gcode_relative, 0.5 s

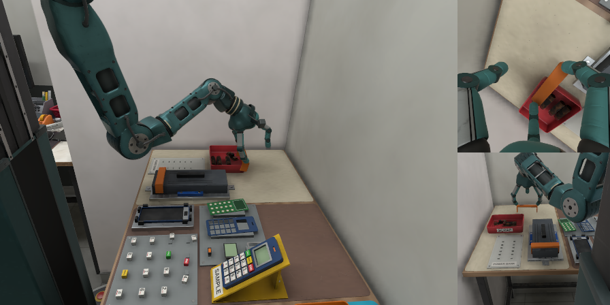R 504 192 98, 35 3 -94, -94 6 -34, 97, tips 0 -55 153, 50 29 152, -50 29 153. Base. Camera 280 -575 496, 17 87 -46, 99 -16 5

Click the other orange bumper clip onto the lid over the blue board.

G91 G1 X-74.3 Y-58.6 Z13.1 A2.1 B-0.2 C-0.3 S81.5
M100 (index) -2.3 -1.2 0.1
M100 (middle) 2.8 -1.4 -0.9
